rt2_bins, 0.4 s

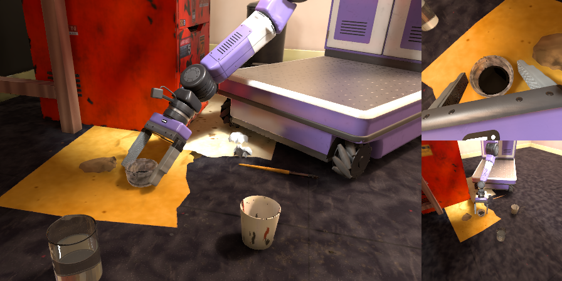R 758 -72 29, 71 8 -70, 10 -99 0, 101. Camera 1080 572 422, -59 -70 -40, -78 63 3

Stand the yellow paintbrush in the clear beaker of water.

0 125 127 133 128 128 128 20
